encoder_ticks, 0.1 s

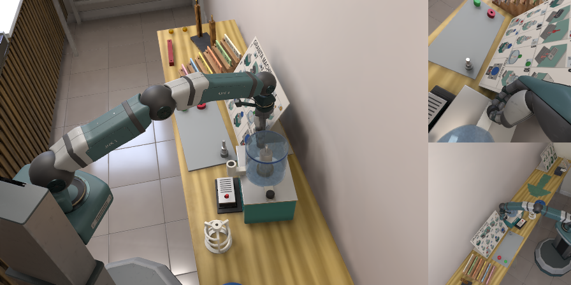R joints 44 67 42 68 -56, 517 -472 960, -56 -15 -82, 81 13 -57, 11, tips 15 33 124, 24 58 125, 6 60 126. Torso joints 692. Base. Camera -386 -654 1954, 63 25 -74, 31 -95 -6
2552,2809,2525,2820,1416,11,15,33,124,24,58,125,6,60,126,692,0,0,2048

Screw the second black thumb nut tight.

2545,2807,2530,2838,1257,13,15,31,124,24,60,125,6,63,126,692,0,0,2048
